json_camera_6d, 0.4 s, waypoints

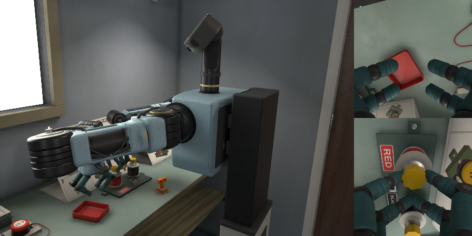R -262 216 1251, -3 97 25, -85 -15 50, 22, tips 18 -18 129, 19 21 131, -19 4 124, -19 -6 125. L -283 256 962, -3 97 24, -71 15 -69, 32, tips 19 24 109, 19 -24 109, -19 -24 110, -19 24 109. Base. Camera 622, 3 -97 -24
{"right": {"position": [-0.262, 0.216, 1.251], "rotation": [-0.519, 0.199, -0.832, -0.855, -0.150, 0.497], "gripper": 0.022, "thumb": [0.018, -0.018, 0.129], "index": [0.019, 0.021, 0.131], "middle": [-0.019, 0.004, 0.124], "ring": [-0.019, -0.006, 0.125]}, "left": {"position": [-0.283, 0.256, 0.962], "rotation": [0.701, 0.192, -0.687, -0.713, 0.148, -0.686], "gripper": 0.032, "thumb": [0.019, 0.024, 0.109], "index": [0.019, -0.024, 0.109], "middle": [-0.019, -0.024, 0.110], "ring": [-0.019, 0.024, 0.109]}, "base": [0.000, 0.000, 0.000]}

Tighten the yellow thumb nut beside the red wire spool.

{"right": {"position": [-0.256, 0.216, 1.246], "rotation": [-0.798, 0.132, -0.589, -0.603, -0.211, 0.769], "gripper": 0.008, "thumb": [0.019, 0.008, 0.117], "index": [0.019, -0.021, 0.105], "middle": [-0.019, -0.020, 0.108], "ring": [-0.019, 0.018, 0.110]}, "left": {"position": [-0.283, 0.256, 0.961], "rotation": [0.701, 0.193, -0.687, -0.712, 0.147, -0.686], "gripper": 0.032, "thumb": [0.019, 0.024, 0.109], "index": [0.019, -0.024, 0.109], "middle": [-0.019, -0.024, 0.110], "ring": [-0.019, 0.025, 0.109]}, "base": [0.000, 0.000, 0.000]}
